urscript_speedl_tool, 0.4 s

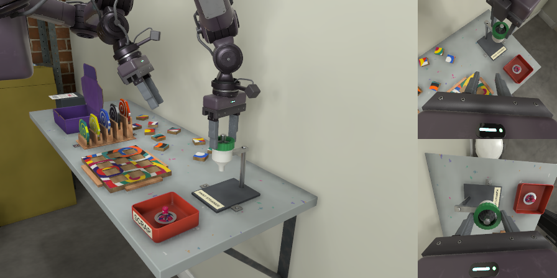R 45 306 791, 0 100 -1, -70 -1 -72, 60. L -133 227 854, 50 87 -7, -13 0 -99, 36. Camera 474, 1 36 93, 100 -3 0

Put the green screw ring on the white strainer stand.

speedl(in_tool([-0.002, -0.001, 0.001, -0.01, -0.01, 1.98]), a=5) # right
rq_move(129) # right
speedl(in_tool([0.000, 0.001, 0.000, 0.00, 0.00, 0.00]), a=5) # left
rq_move(172) # left
